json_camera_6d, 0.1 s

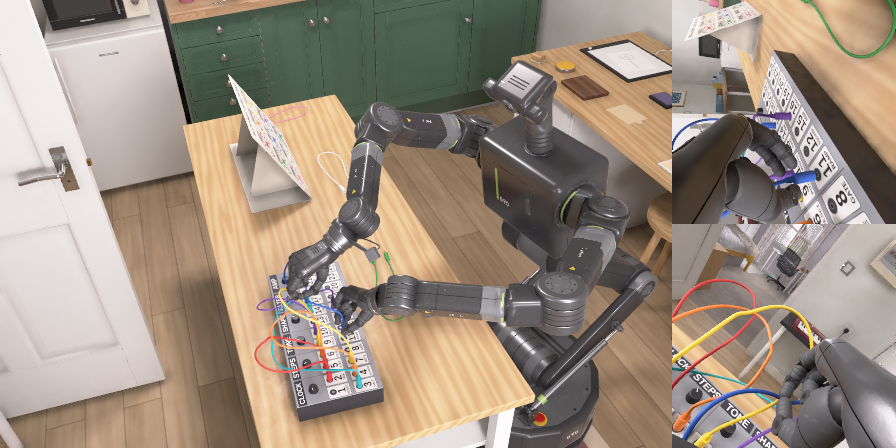R -76 166 1445, -23 85 48, -85 6 -53, 0, tips 17 40 107, 19 51 108, 7 45 63, -10 43 56, -22 42 51. L 18 231 1486, -53 74 41, 24 60 -77, 14, tips 15 -32 124, 24 -61 125, 6 -61 125, -10 -41 61, -22 -40 56. Base. Camera 1213, -6 -77 -63
{"right": {"position": [-0.076, 0.166, 1.445], "rotation": [0.476, 0.528, -0.704, -0.848, 0.063, -0.526], "gripper": 0.000, "thumb": [0.017, 0.040, 0.107], "index": [0.019, 0.051, 0.108], "middle": [0.007, 0.045, 0.063], "ring": [-0.010, 0.043, 0.056], "little": [-0.022, 0.042, 0.051]}, "left": {"position": [0.018, 0.231, 1.486], "rotation": [0.815, 0.307, 0.491, 0.236, 0.598, -0.766], "gripper": 0.014, "thumb": [0.015, -0.032, 0.124], "index": [0.024, -0.061, 0.125], "middle": [0.006, -0.061, 0.125], "ring": [-0.010, -0.041, 0.061], "little": [-0.022, -0.040, 0.056]}, "base": [0.000, 0.000, 0.000]}

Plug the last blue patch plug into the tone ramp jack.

{"right": {"position": [-0.076, 0.166, 1.445], "rotation": [0.475, 0.528, -0.704, -0.848, 0.063, -0.526], "gripper": 0.000, "thumb": [0.021, 0.061, 0.092], "index": [0.024, 0.032, 0.092], "middle": [0.007, 0.045, 0.063], "ring": [-0.011, 0.042, 0.056], "little": [-0.021, 0.042, 0.051]}, "left": {"position": [0.018, 0.231, 1.486], "rotation": [0.814, 0.307, 0.492, 0.237, 0.599, -0.765], "gripper": 0.014, "thumb": [0.015, -0.032, 0.124], "index": [0.024, -0.062, 0.125], "middle": [0.006, -0.061, 0.125], "ring": [-0.010, -0.041, 0.064], "little": [-0.022, -0.040, 0.058]}, "base": [0.000, 0.000, 0.000]}
